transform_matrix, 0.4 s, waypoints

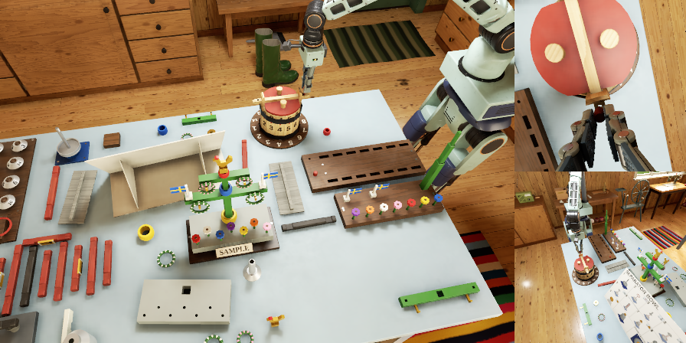R 599 -129 180, 0 -1 -100, 0 -100 1, 13. Base. Camera 973 871 1108, -11 -57 -81, -98 19 0
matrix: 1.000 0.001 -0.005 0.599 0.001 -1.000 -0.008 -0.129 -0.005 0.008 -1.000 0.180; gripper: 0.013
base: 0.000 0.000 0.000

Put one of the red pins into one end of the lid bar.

matrix: 1.000 0.001 -0.003 0.600 0.001 -1.000 -0.008 -0.129 -0.003 0.008 -1.000 0.162; gripper: 0.000
